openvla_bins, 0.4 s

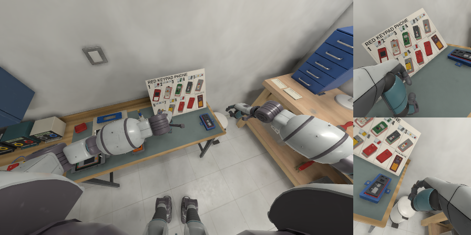R 389 8 794, 0 57 82, -15 -82 56, 0, tips 44 96 117, 40 136 149, 7 50 80. L -42 55 760, 9 56 83, 8 82 -56, 13, tips 24 -34 133, 26 -82 135, 9 -54 93. Base. Head 2 56. Camera 759, 0 -56 -83

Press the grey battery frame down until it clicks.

118 131 128 128 128 128 1 128 128 128 128 128 128 128 128 128 128 128 128 128 128 128 28 128 128 128 128 128 128 128 128 128 128 128 128 128 128
